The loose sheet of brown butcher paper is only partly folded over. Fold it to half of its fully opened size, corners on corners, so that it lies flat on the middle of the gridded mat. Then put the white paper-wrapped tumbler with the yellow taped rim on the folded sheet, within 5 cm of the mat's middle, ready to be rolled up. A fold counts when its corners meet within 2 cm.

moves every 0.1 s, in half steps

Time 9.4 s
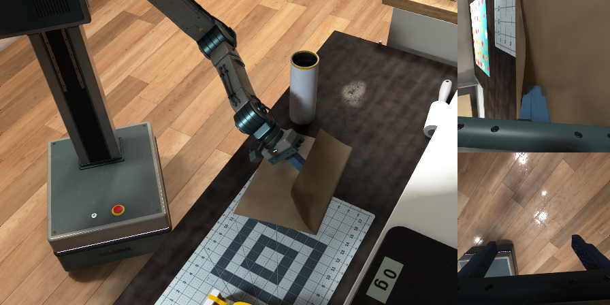C549 R274759399500600500402500479110e271737483 L537785474569562461446579530000e476756582

L505498424500494500500
L505498428
L501498444
L501496468500498500500
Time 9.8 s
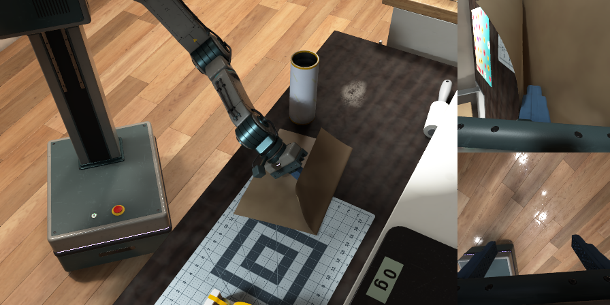C549 R274759398500600500402500479110e271737483 L538785463570562463445579529000e471758569

hold
hold
hold
L500498500
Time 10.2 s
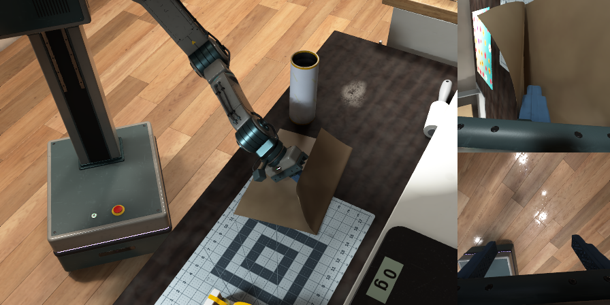C549 R274759399500600500402500479110e271737483 L538785461570562464445579528000e471758566

hold
hold
L498504502
L498510502
L490510501
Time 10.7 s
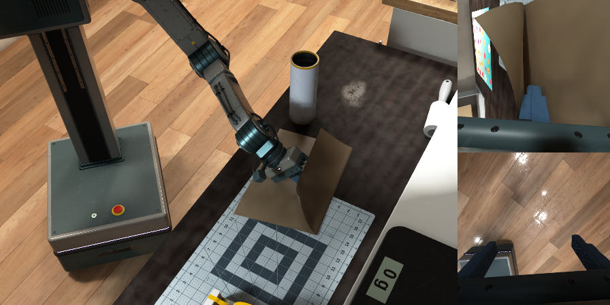C549 R273759399500600500402500479110e271737483 L538786460570562464445579528000e470758566

L480508498500502500500
L458508494500504500500
L434508492500508502500
L413508488500510502500
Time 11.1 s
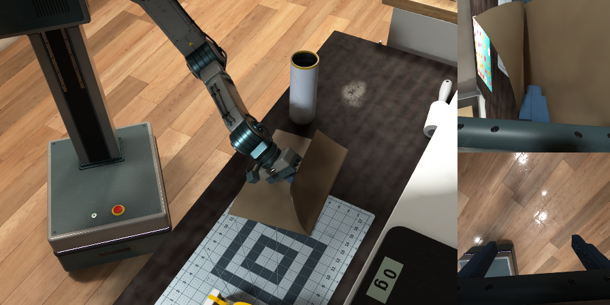C549 R273759399500600500402500479110e271737483 L535786460570561463446579529000e468760567

L403508487502510502500
L399508487502510502500
L403508487502510502500
L419508488
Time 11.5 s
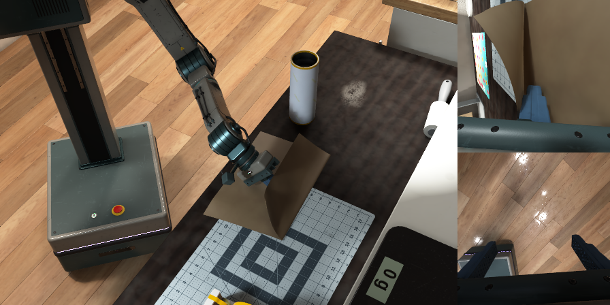C549 R273759399500600500402500479110e271737483 L518786457568561458449580532000e459765567

L438506492502506504510
L464504495502504504500
L484502497501504506521
L500498496505502511500
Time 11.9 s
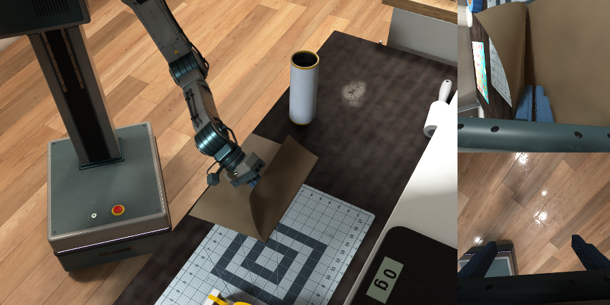C549 R273759399500600500402500479110e271737483 L511785456566561457449579533004e455767567

L506506497512500517519
L511506495516500524500
L513512495519500528515
L515510493521500532500
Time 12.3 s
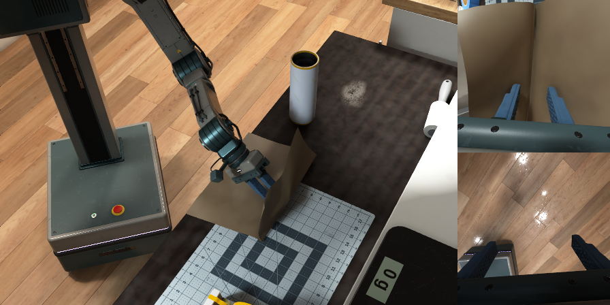C549 R273759399500600500402500479110e271737483 L512782455561569460443573538042e459764563

L515516493523500534512
L519516492523500536500
L517520492524500540511
L519520492526500543500
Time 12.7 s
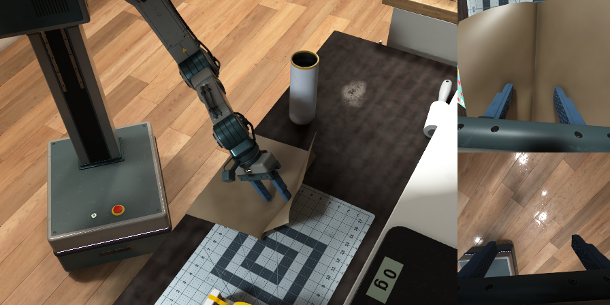C549 R273759399500600500402500479110e271737483 L514782453547583469431556546061e465758555

L517524492528500543508
L519524492528500543500
R502498500 L515526493528500543504
L514526495526500541500
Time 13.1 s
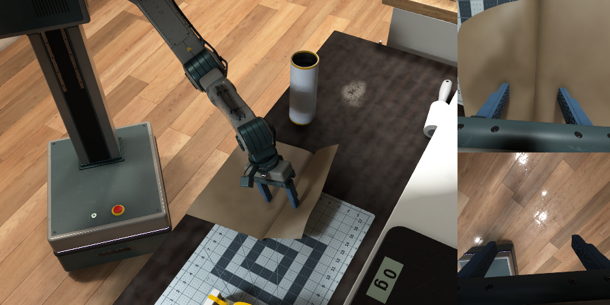C549 R273759399500600500402500479110e271737483 L517784452525595483421530553072e470750543

L513526495525500538507
L512524497523500536500
L510522497521500534495
L510512497519500532500
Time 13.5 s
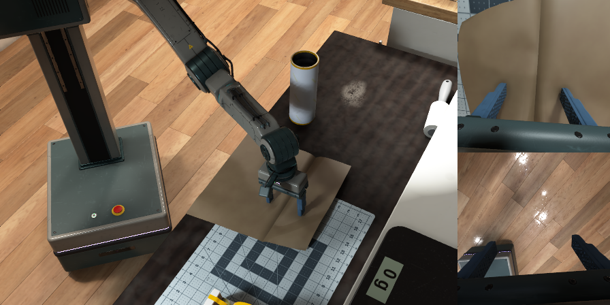C549 R273759399500600500402500479110e271737483 L518787451504600497417505555079e473739532

L508502497519500530490
L508496497516500526500
L504498498514500519490
L506502499507500511500
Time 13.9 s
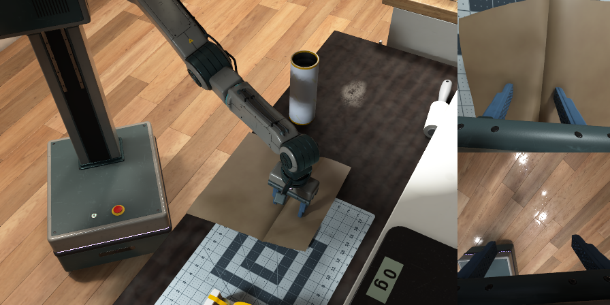C549 R273759399500600500402500479110e271737483 L520786450490599506417488555058e475727521

L506506499500500500497
L508512499491500487500
L506516499486500477509
L506514499486500479500
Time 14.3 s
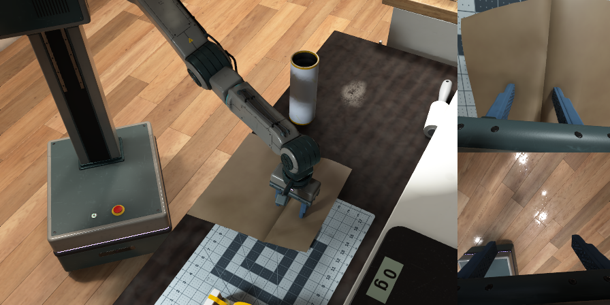C549 R273759399500600500402500479110e271737483 L521787449494600504417493555055e474729523

L506512499489500485519
L510508497
L513506495498500498511
L513508493500500500500
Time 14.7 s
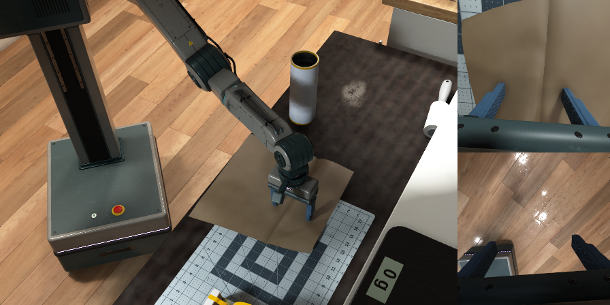C549 R273759399500600500402500479110e271737483 L522787448501600499417501555084e474732525

L513508495
hold
L506506499
hold
